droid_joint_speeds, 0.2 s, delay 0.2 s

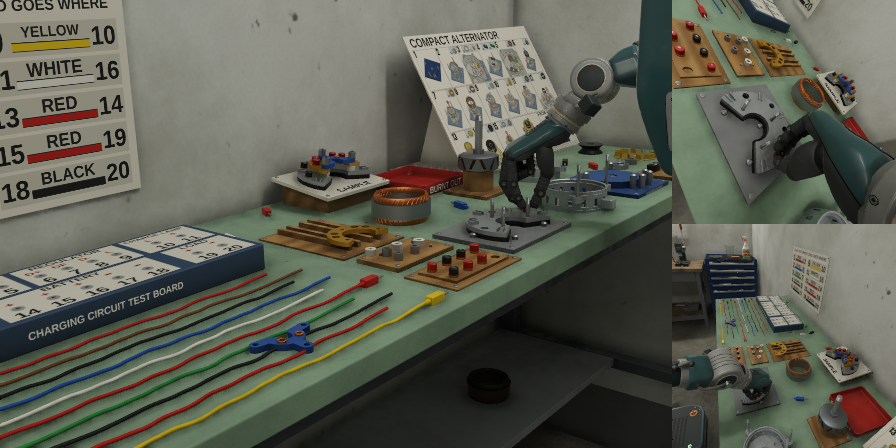R joints 85 85 -105 102 100 -35 -23, 480 -366 35, -1 0 -100, 85 53 0, 6, tips 15 35 124, 24 55 126, 6 57 126, -10 42 56, -22 42 51. Torso joints 711. Base. Camera -178 815 368, 66 -71 -27, -74 -67 -4

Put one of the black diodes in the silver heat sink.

[0.00, 0.00, 0.00, 0.00, 0.00, 0.00, 0.00, 0.87, 0.000, -0.010, 0.002, -0.001, 0.009, 0.000, 0.000, 0.016, 0.001, 0.000, 0.000, 0.000, 0.000, 0.000, 0.000, 0.000, 0.000, 0.000, 0.00]
